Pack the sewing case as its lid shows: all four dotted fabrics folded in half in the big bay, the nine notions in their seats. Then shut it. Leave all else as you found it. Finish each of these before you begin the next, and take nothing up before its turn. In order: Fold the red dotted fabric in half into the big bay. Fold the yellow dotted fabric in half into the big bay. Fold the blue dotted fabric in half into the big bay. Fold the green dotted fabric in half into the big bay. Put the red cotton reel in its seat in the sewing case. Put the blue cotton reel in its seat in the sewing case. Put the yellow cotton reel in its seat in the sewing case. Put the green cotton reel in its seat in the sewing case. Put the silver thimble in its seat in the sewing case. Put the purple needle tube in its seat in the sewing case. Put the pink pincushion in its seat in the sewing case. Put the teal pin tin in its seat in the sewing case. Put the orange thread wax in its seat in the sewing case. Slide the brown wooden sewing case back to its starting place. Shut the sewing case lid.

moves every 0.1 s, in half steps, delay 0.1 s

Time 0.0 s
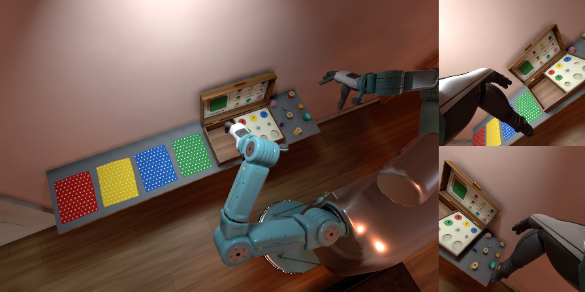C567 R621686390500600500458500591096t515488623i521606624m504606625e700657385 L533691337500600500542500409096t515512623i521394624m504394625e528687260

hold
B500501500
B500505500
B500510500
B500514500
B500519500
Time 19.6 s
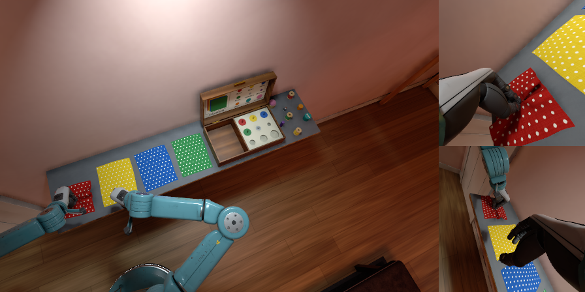C567 R435745296500600500414500551036t515521625i521572625m504572625e529694274 L371780302499600502545502411000t514466623i522460622m504457624e329715231

Lt503485495
Lt503489497i498500500m500498500
L498502501t502504500i500485504m500486502
L498500501499500498500t501521502i501466505m498465504
L498500501t501527501i501460502m500466502
Li499464499m501474499
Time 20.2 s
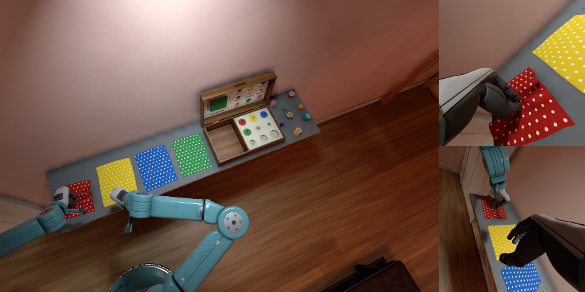C567 R435745296500600500414500551036t515521625i521572625m504572625e529694274 L371779302500600501545501410011t515471624i522449626m503442626e329715231

Li498470495m503479497
Lt500503500i497480495m502485497
Lm500496500
Li500501501m499504501
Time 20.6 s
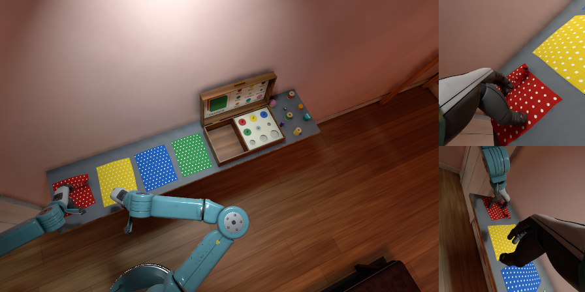C567 R435745296500600500414500551036t515521625i521572625m504572625e529694274 L371780302500600501545501411070t515492624i520405622m505409624e329715231

Li502509503
Li502510503
Li501507502
hold
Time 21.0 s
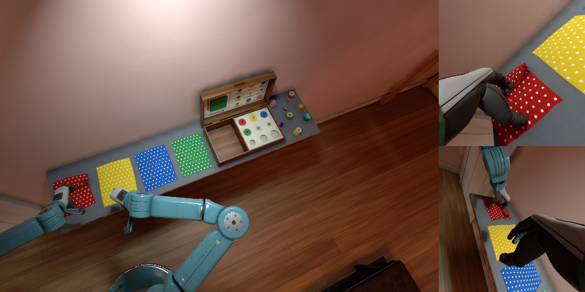C567 R435745296500600500414500551036t515521625i521572625m504572625e529694274 L371779302500600501545501411064t515492624i521413625m504414625e329715231

hold
hold
hold
hold
Lt499501500
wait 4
L500502500504500502500
L501504497505500504500
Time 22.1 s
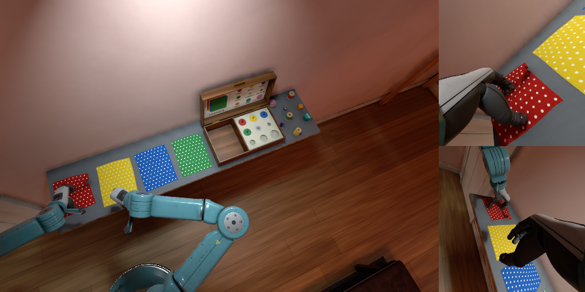C567 R435745296500600500414500551036t515521625i521572625m504572625e529694274 L371779302500600502545502411063t515492624i521415625m504414625e329715231

L501504497504500502500
hold
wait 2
L501506497t500507500i500494500m500495500
Lt500514500i500489500m500489500
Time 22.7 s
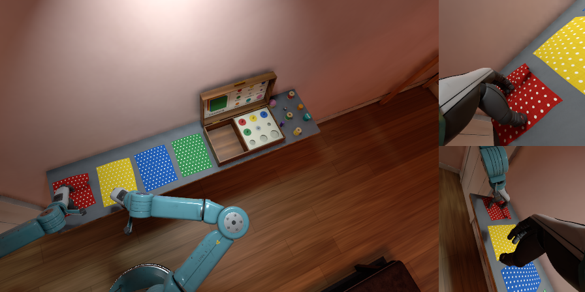C567 R435745296500600500414500551036t515521625i521572625m504572625e529694274 L371779302499600503545503411063t515492624i521415625m504414625e329715230

L501506494t500522498i500484500m500485500
L502506492t501524495i500490500m500486500
L503506493t501519494i500493499m500492500
L503504493t501511495
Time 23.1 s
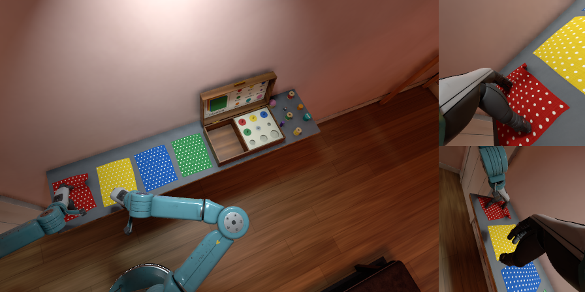C567 R435745296500600500414500551036t515521625i521572625m504572625e529694274 L371780301499600503545503411096t515514622i521398625m504397625e329716230

Lt500503498
L502500496t499494503
L502500496t500491504
L502500496
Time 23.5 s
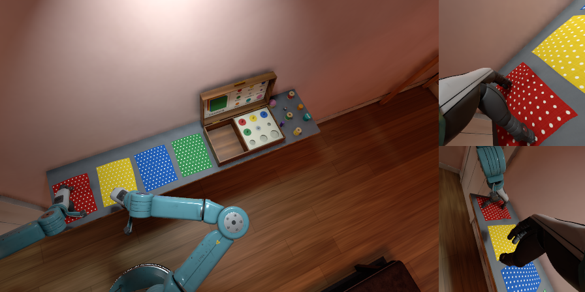C567 R435745296500600500414500551036t515521625i521572625m504572625e529694274 L371780301499600503545504411096t515519620i521395625m504395625e328716230

L501500497498500501500t500493502
L501500497t500494502
L502500496500500500500
L502502496t500496501
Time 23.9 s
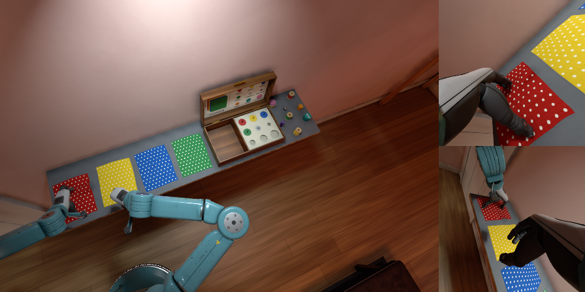C567 R435745296500600500414500551036t515521625i521572625m504572625e529694274 L372780300498600503545503411096t515512623i521396625m504395625e328716230

hold
hold
L500502500500500500500
hold
Lt500498500
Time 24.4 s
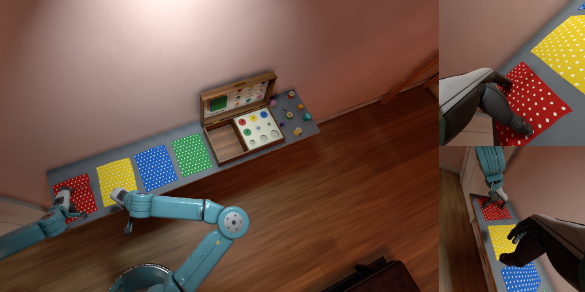C567 R435745296500600500414500551036t515521625i521572625m504572625e529694274 L372780299499600502545503411096t515510623i521396625m504395625e328716230

L500496500
L500488500
L500476500
L500466500t500502500
L500462500500502500500t500503500e494472502
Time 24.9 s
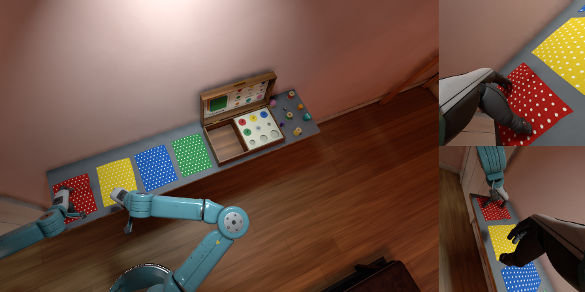C567 R435745296500600500414500551036t515521625i521572625m504572625e529694274 L372776299499600503545503411096t515508623i521396625m504395625e327714230

L498464497
L496468493498506501500
L491470487498512501500
L488470482499520503500
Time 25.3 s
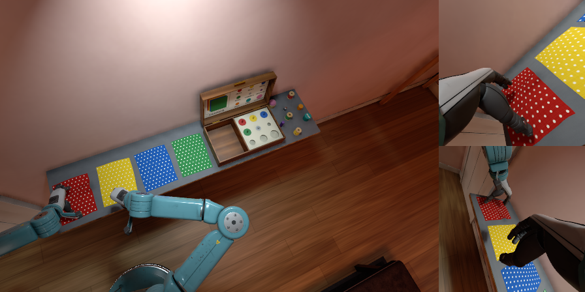C567 R435745296500600500414500551036t515521625i521572625m504572625e529694274 L371769298498600502542503409096t515511623i521396625m504395625e325709229

L486472478499524503500
L485472474498528504500
L483472471498532504500
L482476469498536504500
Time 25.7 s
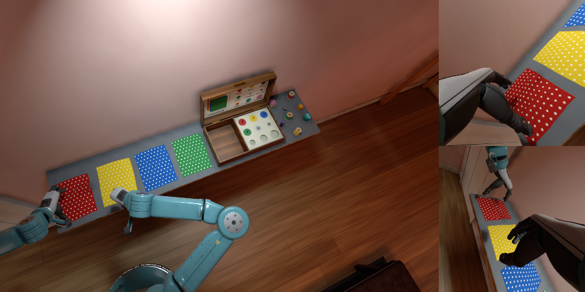C567 R435745296500600500414500551036t515521625i521572625m504572625e529694274 L368763293496600502524503403096t515511623i521396625m504395625e317705222

L481478467498538504500e460474457
L482478469498538504500
L485478469498536504500
L486482471498536504500
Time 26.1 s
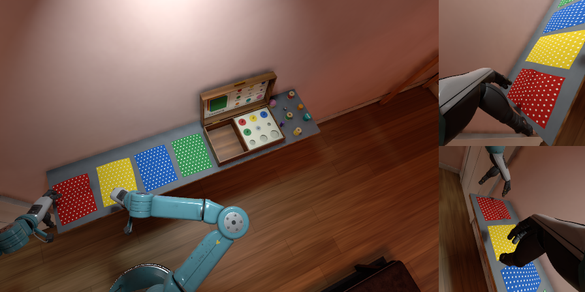C567 R435745296500600500414500551036t515521625i521572625m504572625e529694274 L365758286494600502497502400096t515511623i521396625m504395625e309700214

L488484474498534504500
L493486478498532504500
L495486482498530504500
L497486485499530503500
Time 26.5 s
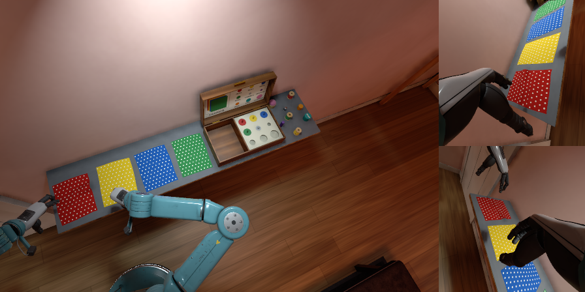C567 R435745296500600500414500551036t515521625i521572625m504572625e529694274 L362755282492600503476501403096t515511623i521396625m504395625e306698209

L497488485499528503500
L499488484499528503500
L497488485499528503500
L497488485502528503500e490490481
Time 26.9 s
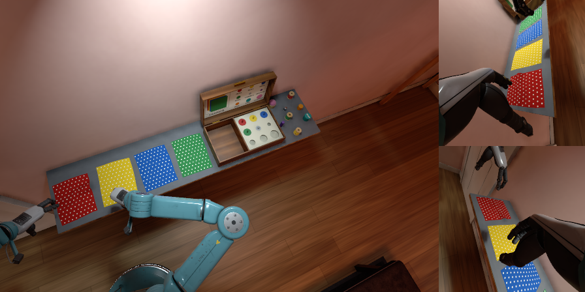C567 R435745296500600500414500551036t515521625i521572625m504572625e529694274 L362752278490599505453499412096t515511623i521396625m504395625e303696204

L497490485502528503500e491490482
Re499494503 L499490484502530503500e496492486
L500490486502530503500
L500492486502528503500
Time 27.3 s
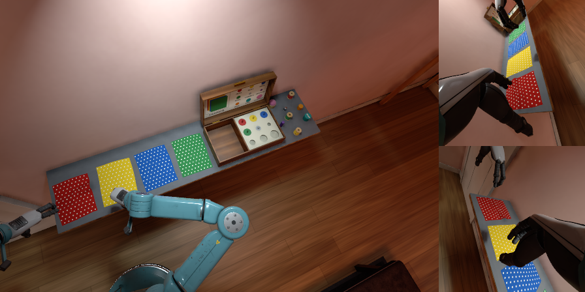C567 R435745296500600500414500551036t515521625i521572625m504572625e529694274 L361750275489599509436500423096t515511623i521396625m504395625e301695200

L498494487504528502500
L500492488504528502500
L501494487504528502500
L502496489504528502500
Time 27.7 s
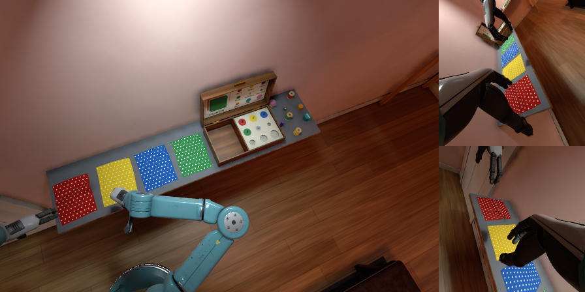C567 R435745296500600500414500551036t515521625i521572625m504572625e529694274 L361748272490599514421500438096t515511623i521396625m504395625e300695198

L501498490504530502500
L501498490502526503500
L500500493501520502500
L501498497503512501500
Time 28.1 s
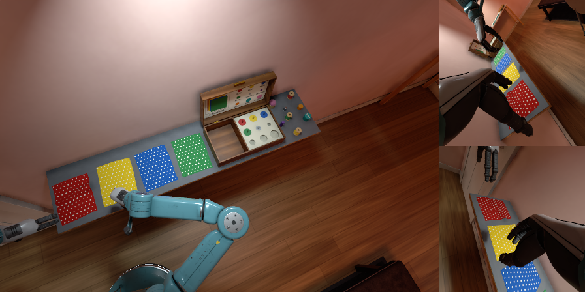C567 R435745296500600500414500551036t515521625i521572625m504572625e529694274 L362747270491598518411500455096t515511623i521396625m504395625e300697197

hold
L502500499500502500500
hold
hold
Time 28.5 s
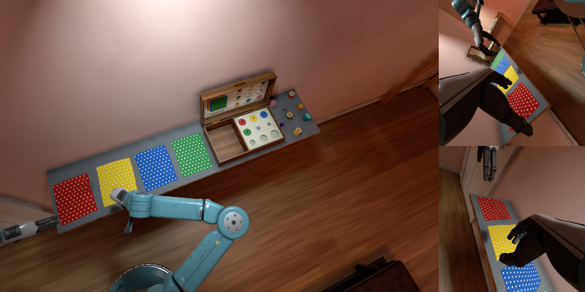C567 R435745296500600500414500551036t515521625i521572625m504572625e529694274 L362747270492598519409500458096t515511623i521396625m504395625e300697197

hold
R499500498498502501500
R494500494493504504500
R487500487487506509500
R480498480481510515500
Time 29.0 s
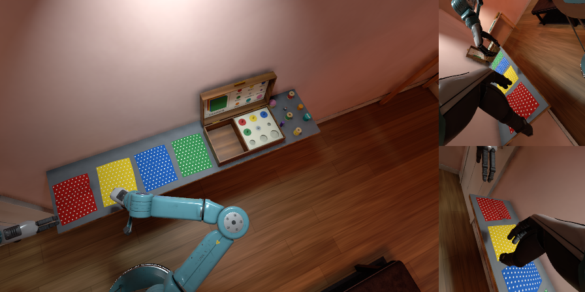C567 R434745295498600497415500552036t515521625i521572625m504572625e529694274 L362747270492598519409500458096t515511623i521396625m504395625e300697197

R472496475474514519500
R466492470467518522500
R461486466459522525500
R456482462451526528500e496500505
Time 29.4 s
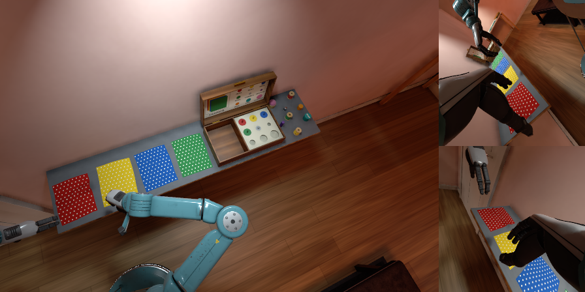C567 R428743288483596478421500561036t515521625i521572625m504572625e528695275 L362747270492598519409500458096t515511623i521396625m504395625e300697197

R452474460443530530500e496500505
R449466462435532533500e496502505
R446458466427536534500
R447452470419540534500
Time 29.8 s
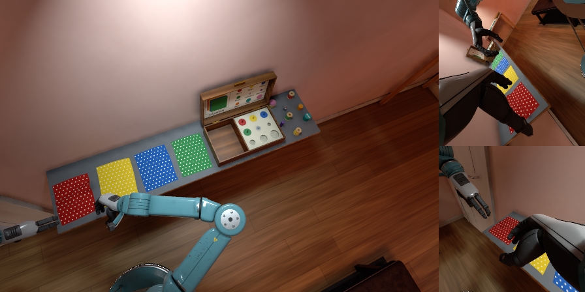C567 R416736279455573448435514575036t515521625i521572625m504572625e526696277 L362747270492598519409500458096t515511623i521396625m504395625e300697197

R448446479409542533500
R451440491402542533500
R455436508397544532500
R462436523388546531500
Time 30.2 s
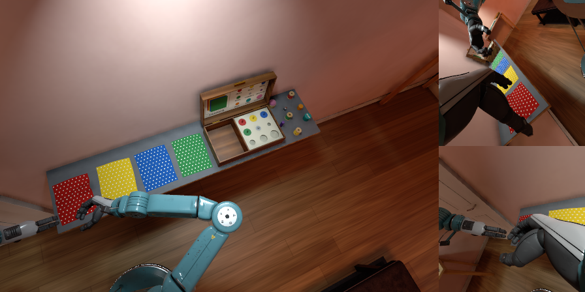C567 R404722275425517436451550571036t515521625i521572625m504572625e524699278 L362747270492598519409500458096t515511623i521396625m504395625e300697197

R468438538382544532500
R474444551377544531500
R479452562372542532500
R485458568367538535500
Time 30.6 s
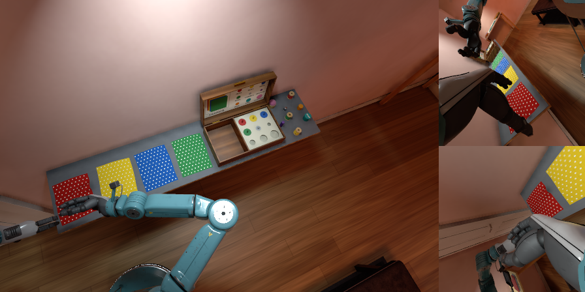C567 R397707285413456477451584525036t515521625i521572625m504572625e521699281 L362747270492598519409500458096t515511623i521396625m504395625e300697197

R488468573362536538500e478512514
R491478570359534538500e472498516
R492492565359534538500e471490517
R494512557359534538500e466492518
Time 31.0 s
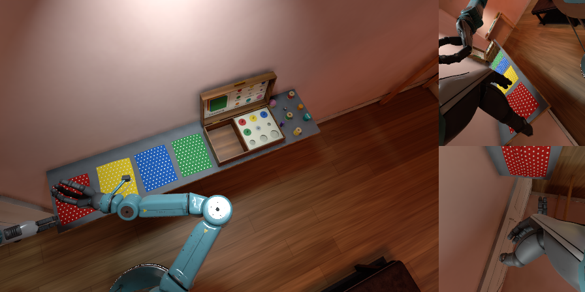C567 R395701303431449551429560463036t515521625i521572625m504572625e516700284 L362747270492598519409500458096t515511623i521396625m504395625e300697197

R499530546364536537500e468492516
R500546533367538535500e472492516
R503556519373540533500e467492515
R508562504381542531500e470492513
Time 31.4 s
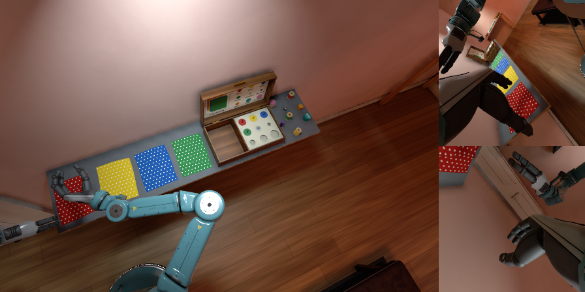C567 R396710314458509590409493458036t515521625i521572625m504572625e509699287 L362747270492598519409500458096t515511623i521396625m504395625e300697197

R511566491391544527500e469492511
R513568480399546521500e471492510
R516564473407548516500e471492510
R518560466417550512500e475492509
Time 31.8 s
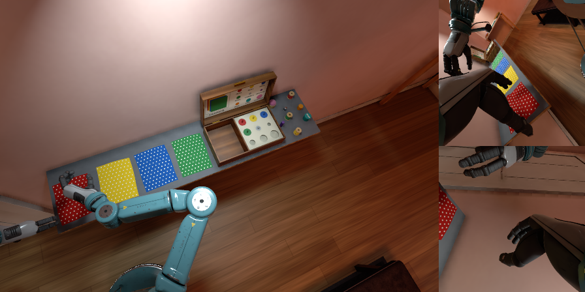C567 R399724311476562574407462501036t515521625i521572625m504572625e505698289 L362747270492598519409500458096t515511623i521396625m504395625e300697197

R520552461427548510500e474492508
R522544457437546506500e480492506
R523540459443544501500e480494506
R523532463452540500500e481496503
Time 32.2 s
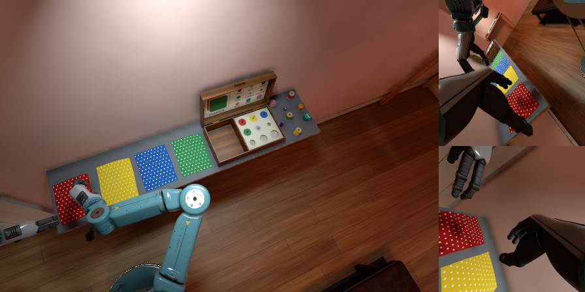C567 R404738301491594532422473556036t515521625i521572625m504572625e499696291 L362747270492598519409500458096t515511623i521396625m504395625e300697197

R520526465462536496500e484496505
R520520468469532497500e483496504
R517514475476526497500e487494502
R514512481482520495500
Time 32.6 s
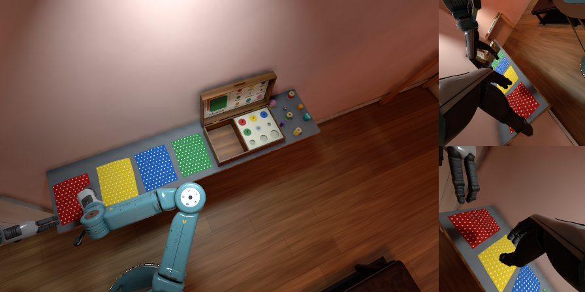C567 R408743293497599510437491577036t515521625i521572625m504572625e496696291 L362747270492598519409500458096t515511623i521396625m504395625e300697197

R510508486488514496500
R506506491
R502500496497502499500
R500500500
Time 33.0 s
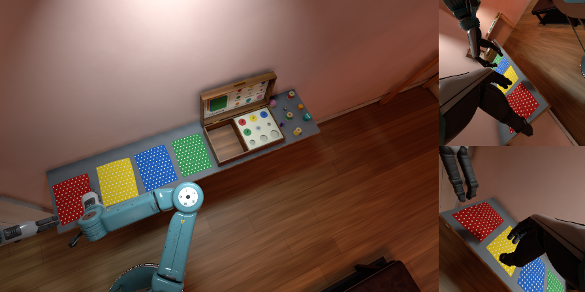C567 R411745290500600500446499584036t515521625i521572625m504572625e495695291 L362747270492598519409500458096t515511623i521396625m504395625e300697197

hold
hold
R500500500
B504499500
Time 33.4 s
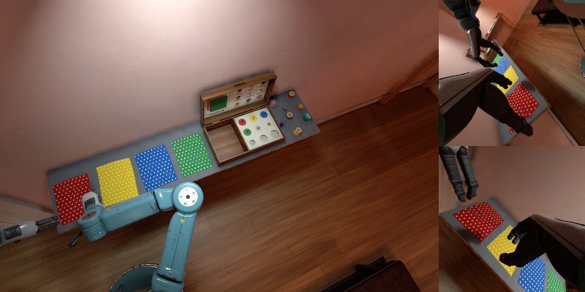C567 R411745290500600500446500584036t515521625i521572625m504572625e495695291 L362747270492598519409500458096t515511623i521396625m504395625e300697197

B516498501
B532497502
B544496502
B548495502
